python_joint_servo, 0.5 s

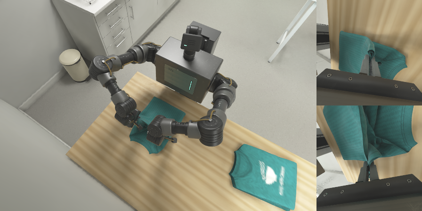R joints 116 13 -116 99 -70 47 -97, 436 -115 905, -42 0 -91, 91 0 -42, 5. L joints 116 8 -115 96 -69 48 86, 435 83 904, -42 0 -91, 91 0 -42, 5. Torso joints 598. Base. Camera 734 242 1937, -38 -26 -89, -54 84 -1
right.servo_j([2.030, 0.223, -2.016, 1.727, -1.220, 0.821, -1.692])
right.gripper.move(0.005)
left.servo_j([2.021, 0.146, -2.001, 1.678, -1.203, 0.837, 1.495])
left.gripper.move(0.005)
torso.move(0.598)
base.move(0.000, 0.000, 0.000)

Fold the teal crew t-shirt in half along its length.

right.servo_j([1.942, 0.091, -2.191, 1.440, -1.245, 0.988, -1.937])
right.gripper.move(0.006)
left.servo_j([1.935, 0.020, -2.183, 1.391, -1.229, 1.016, 1.246])
